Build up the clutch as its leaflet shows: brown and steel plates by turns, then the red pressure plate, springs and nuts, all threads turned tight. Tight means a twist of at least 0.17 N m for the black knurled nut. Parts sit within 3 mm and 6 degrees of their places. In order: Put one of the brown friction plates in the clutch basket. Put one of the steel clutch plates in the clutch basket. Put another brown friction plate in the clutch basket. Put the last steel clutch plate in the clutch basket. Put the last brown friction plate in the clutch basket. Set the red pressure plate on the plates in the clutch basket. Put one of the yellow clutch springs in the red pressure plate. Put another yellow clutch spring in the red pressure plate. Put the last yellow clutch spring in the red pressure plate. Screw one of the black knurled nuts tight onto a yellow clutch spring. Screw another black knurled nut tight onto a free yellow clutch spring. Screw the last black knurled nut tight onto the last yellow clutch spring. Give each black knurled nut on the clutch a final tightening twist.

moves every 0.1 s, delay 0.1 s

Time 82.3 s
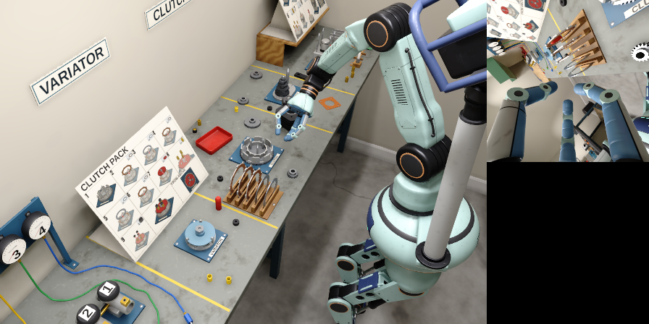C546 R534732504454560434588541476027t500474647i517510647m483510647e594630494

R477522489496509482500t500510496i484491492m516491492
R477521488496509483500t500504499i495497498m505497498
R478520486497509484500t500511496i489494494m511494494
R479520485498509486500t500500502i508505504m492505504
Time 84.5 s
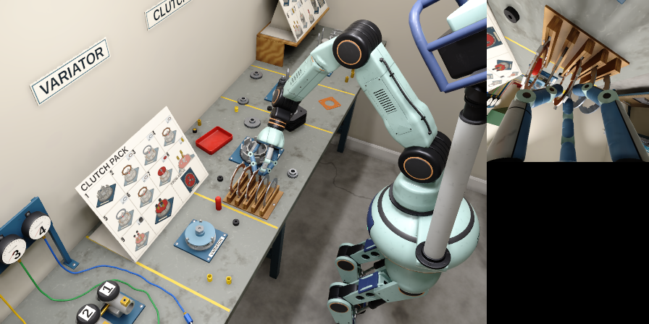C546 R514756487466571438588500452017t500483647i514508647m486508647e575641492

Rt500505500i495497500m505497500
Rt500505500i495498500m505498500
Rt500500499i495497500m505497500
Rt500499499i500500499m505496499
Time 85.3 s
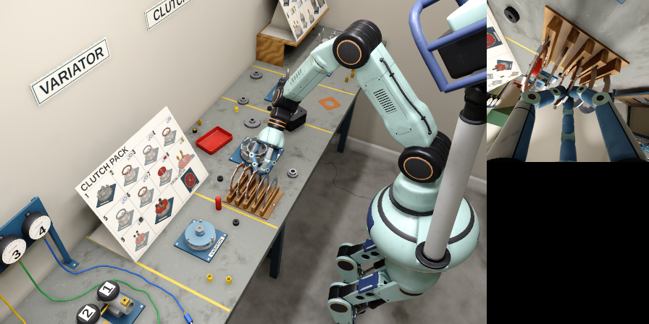C546 R514755487466571438588500452003t500488647i508505647m493504647e575641492

R500496500i487491492m511491492
R500492500i488491492
R500484500i489491492
R501474502
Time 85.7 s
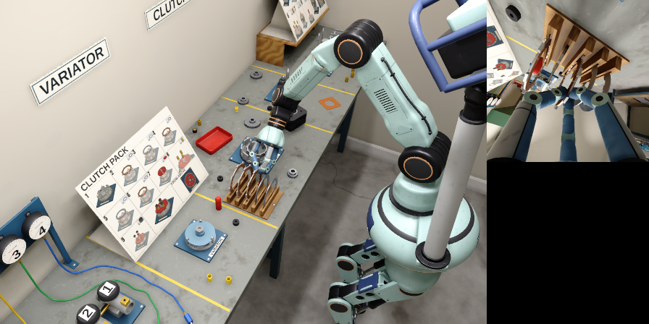C546 R514754487466571438588500452001t500490646i506505646m494505646e576640491

R505462509
R510455518500499502500
R517460529502498507500i488492492m512492491
R522472539504497513500
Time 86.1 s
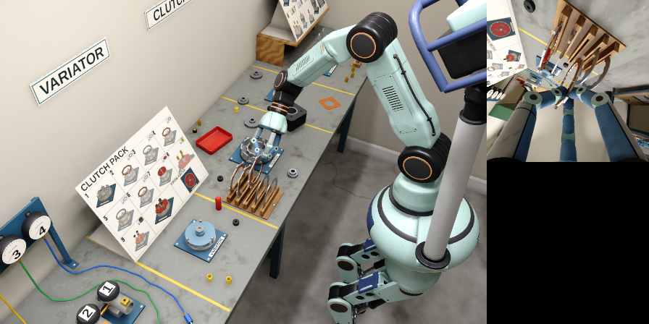C546 R515741489466571438588501452001t500490646i506505646m494505646e584633488

R525484546506496519500
R524494549508496523500
R517504547513496528500
R509513544519496533500
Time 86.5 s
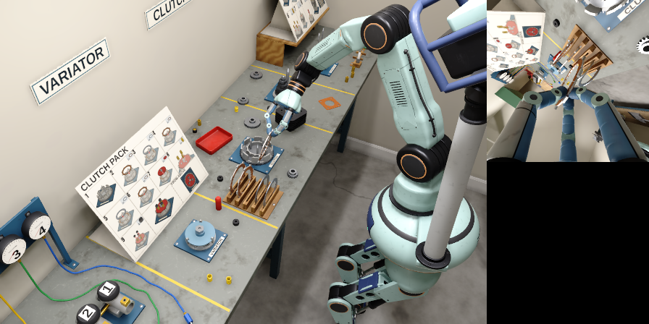C546 R526730510450565442586529458001t500490646i506505646m494505646e593630493

R502520539522497536500
R497524535523498537500
R495529532524498536500
R495532528524499534500
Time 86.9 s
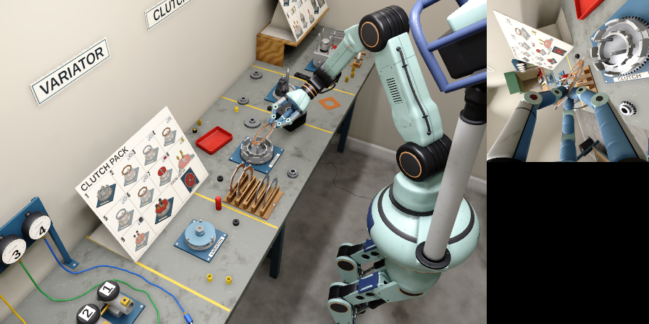C546 R527736526426550455564572475000t500490646i506505646m494505646e594638506

R496532518520501527500
R498528507514502517500
R500518500508501509500
R500506499
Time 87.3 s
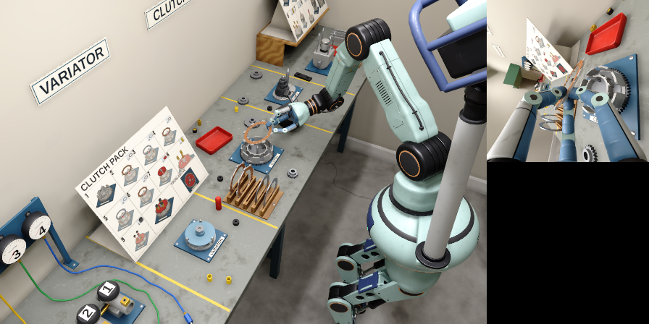C546 R525750537409525467525597504001t500490647i506505646m494505646e590655522

hold
hold
hold
R499511498501503501500
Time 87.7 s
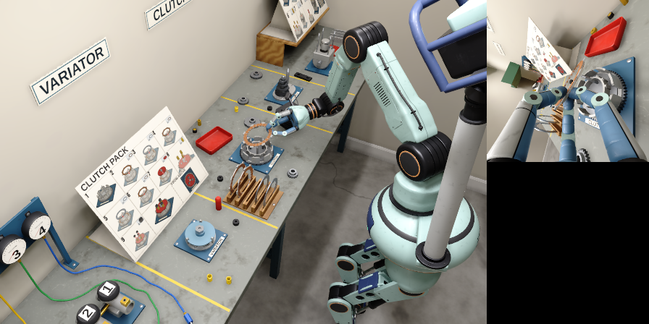C546 R525751536408523468522597507001t500490647i506505646m494505646e590656523

R498522497502504502500
R498527498502503502500
R499524500
R500519500
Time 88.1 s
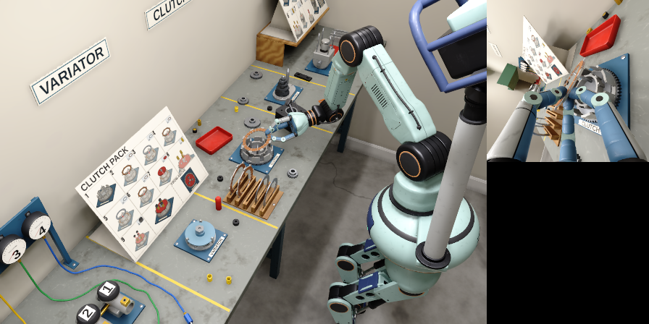C546 R524759536407522472520598508001t500490647i506505646m494505646e588662526

R500513500
R500508500
R500504500
R500502500
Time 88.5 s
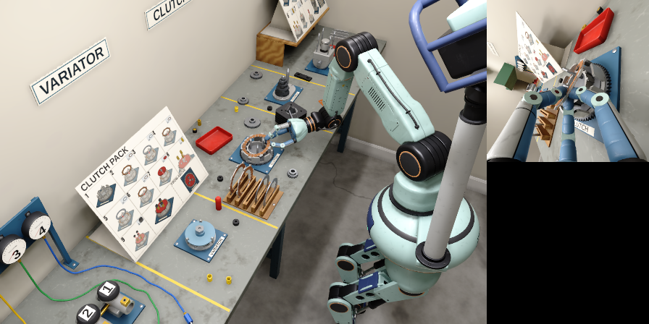C546 R524765536406521472520598508001t500490647i506505646m494505646e587668528

Rm512492492
R501501500
hold
hold
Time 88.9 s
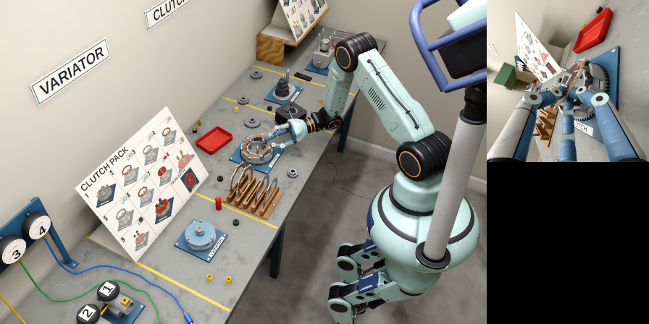C546 R524765536406522472520598508000t500490647i506505646m494504646e587668528

hold
Rt500506497i494496496m506496496
Rt500501500i499500500m501500500
R500500500t500498500i502501500m498501500
Rt500496500i504502500m496502500
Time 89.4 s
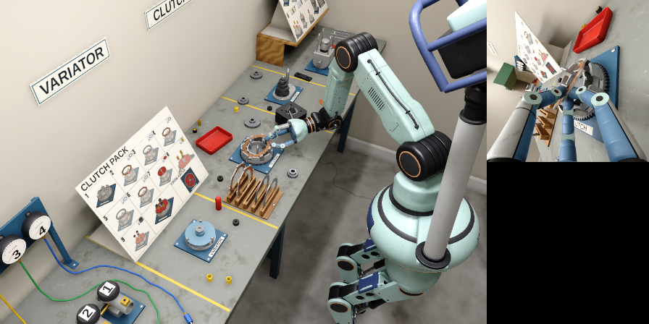C546 R525765536406522472520598508002t500489647i506505646m494504646e587668528

Rt500493499i507504500m492504500
Rt500494499i508504501m491505501
Rt500497499i508504501m491506501
Ri506503501m492506501
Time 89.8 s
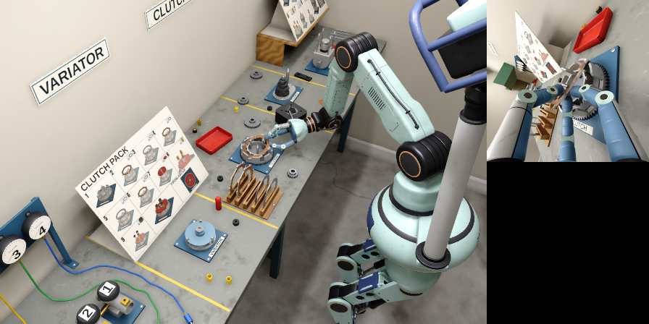C546 R525765536406522472520598508013t500482647i512507646m489505645e587668528

Rt500501500i505503500m494505501
R500500500i504503501m496505502
R508499502m497505502
R523496507i501502501m498505502
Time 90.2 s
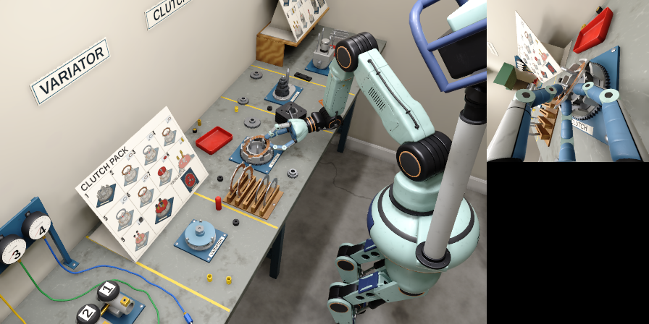C546 R525765536406522472520598508022t500482646i517509646m482508646e587668528

R526489508498500498500i499500500m500504501
R514479504494499493500i497498500m503499500
R499473492487498486500m504497499
R490470476481497477500m503496499
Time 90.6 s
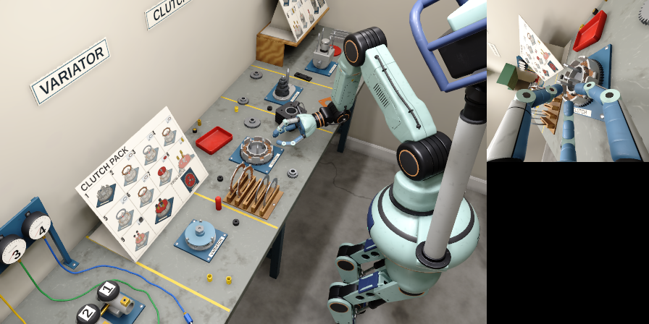C546 R533760538408525471525597504024t500482646i517510647m482513647e593662528

R486471462477498471500
R484476453476499468500
R485483449477500466500
R487489447478501464500
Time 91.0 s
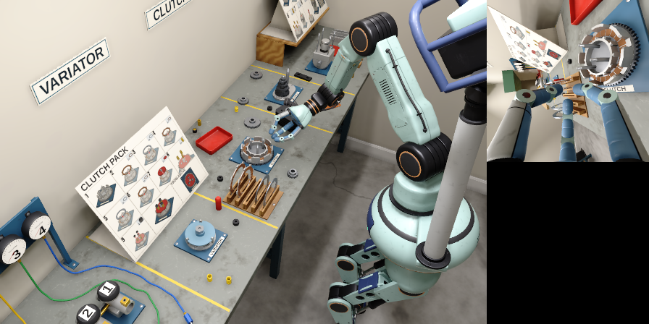C546 R528749523423547457560577477020t500482646i516509647m484509647e590643511

R492495445479504463500
R496501444482505462500
R498506452486505467500
R496510466491504476500
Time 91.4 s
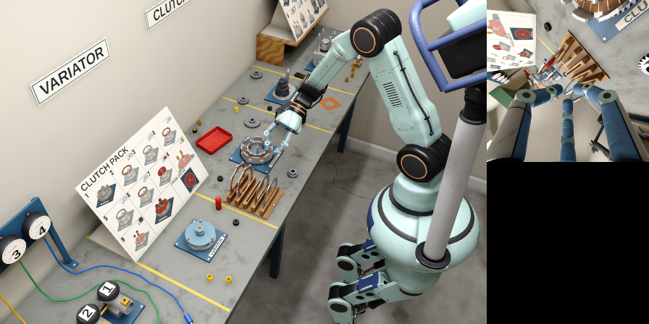C546 R525747499452566443587526457020t500482646i516509647m484509647e586635494

R496510480495503486500
R498505491497501494500
R500501498499500498500
hold
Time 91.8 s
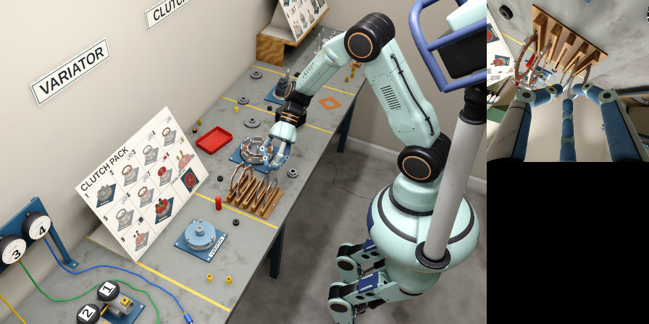C546 R524751489466571438588500452020t500482646i516509647m484509647e582636491

hold
hold
R496509493
R493517486
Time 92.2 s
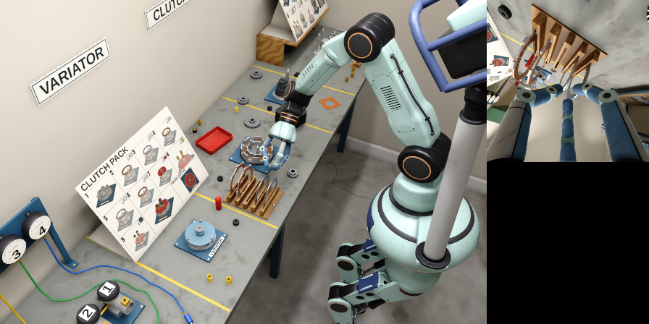C546 R524751489466571438588500452020t500482646i516509647m484509647e582636491

R493517485
R495511490
R498505495
hold
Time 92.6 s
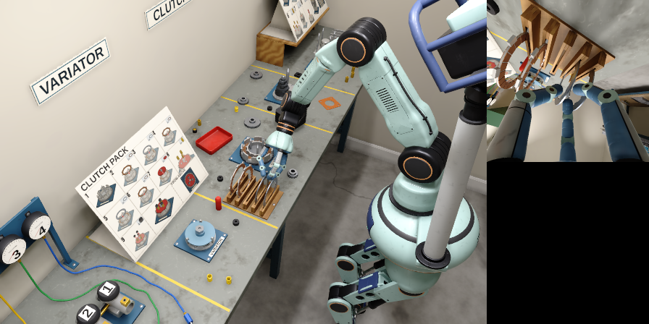C546 R521757483467571438588500452020t500482646i516509647m484509647e577639491

R500500500
hold
Rt500505500i495497500m504498500
hold
Rt500505500i495497500m504498500
Rt500505500i495497499m505498500
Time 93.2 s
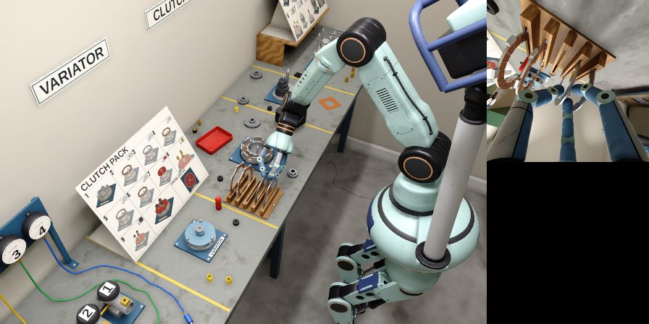C546 R521757483466571438588500452013t500486647i513507647m487508647e577639491

Rt500505500i495497500m504498500
Rt500505500i495497500m505497500
Rt500499500i500500499m505497500
Rt500499499i501500499m505496499
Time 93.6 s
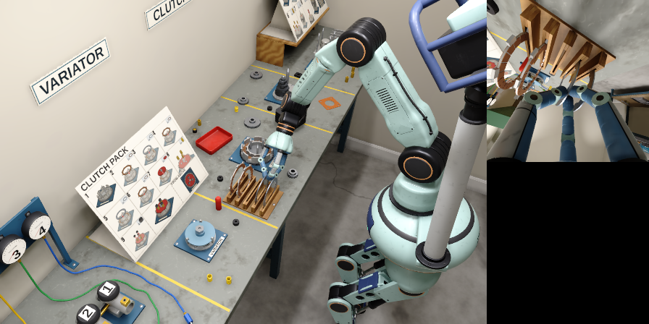C546 R521757483466571438588500452005t500490647i509505647m490506647e577639491

Rt500504498i496497498m503498498
Rt500510496i490494495m507495494
Rt500513495i485491492m511493492
Rt500513494i485491491m513491491
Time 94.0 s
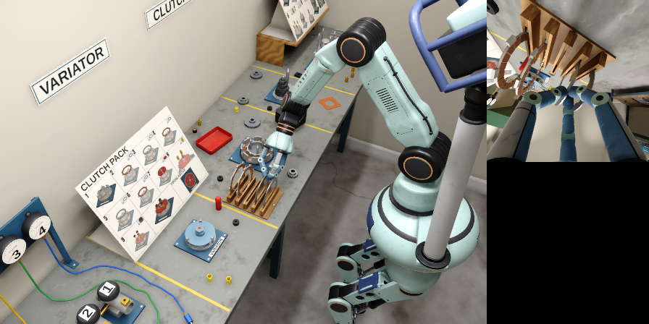C546 R521757483466571438588500452001t500490647i507504647m493505647e577639491

Rm513491491
R500496500
R500491500
R500483500
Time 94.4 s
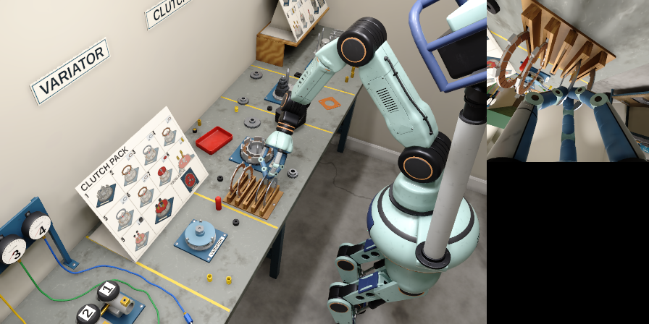C546 R521757483466571438588500452000t500491647i505504646m494505646e577638491

R501475501
R505463508
R510455518500499502500
R516460530501498507500
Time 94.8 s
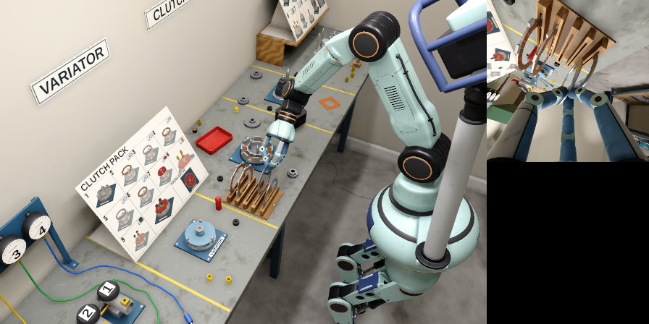C546 R522743485466571438588501452000t500491647i505504646m494504646e583633487

R521471539503496512500
R523484546505495518500
R522493550507494522500
R513502551512493528500
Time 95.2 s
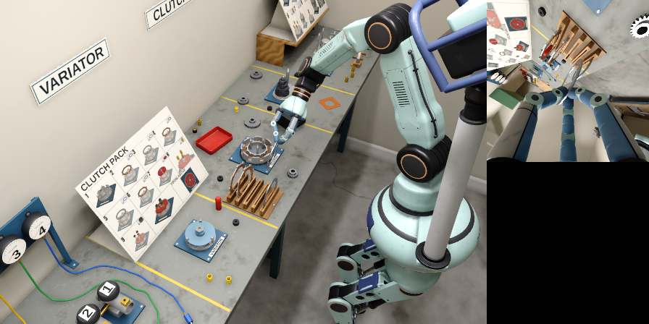C546 R531732503455566440588522458000t500491647i505504646m494504646e593628488

R501510550517492533500m513492491
R490517546520493536500
R484522543521494537500
R482526539522495537500
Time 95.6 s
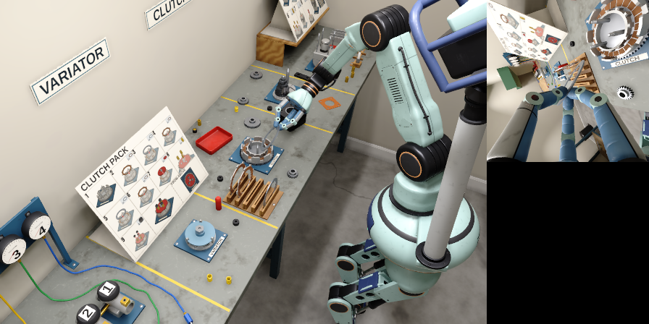C546 R531735522435555448573564476000t500491647i505504646m494504646e595635502

R482529535522495535500
R488531523518497527500
R495529510513500518500
R498518501507501509500
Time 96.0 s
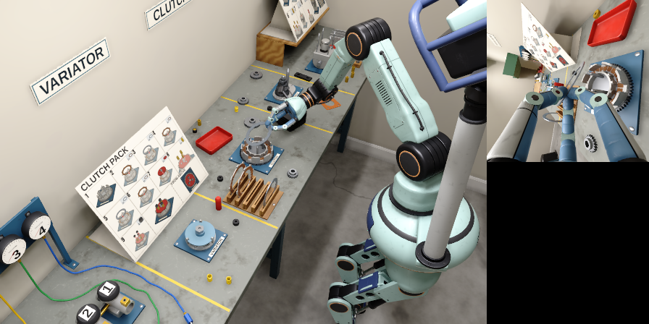C546 R524748537416531456532595507000t500491647i505504646m494504646e590652520

R499506499502501503500
hold
hold
hold
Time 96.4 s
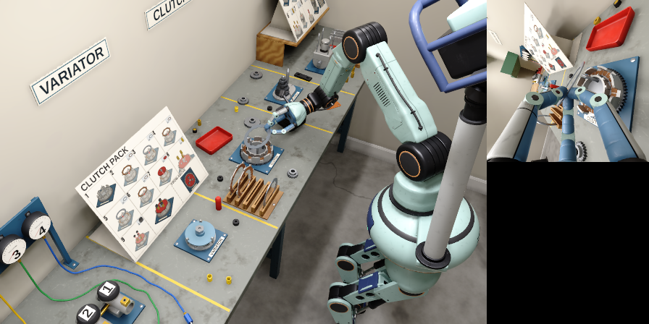C546 R524751537414528458527596510000t500491647i505504646m494504646e589657523

hold
hold
R500511500500501505500
R500522500500502509500
R500527500499502507500
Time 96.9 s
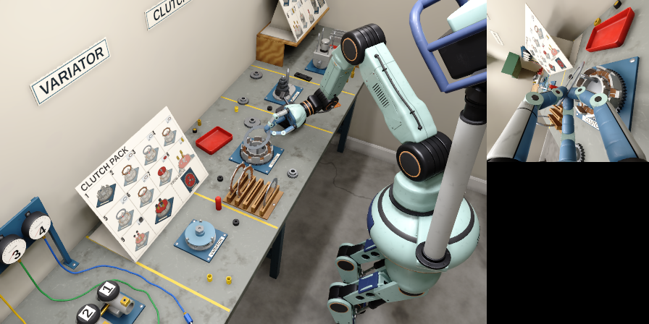C546 R524753537413526458524596510000t500491647i505504646m494504646e589659524

R500524500
R500518500500500501500
R500512500
R500508500
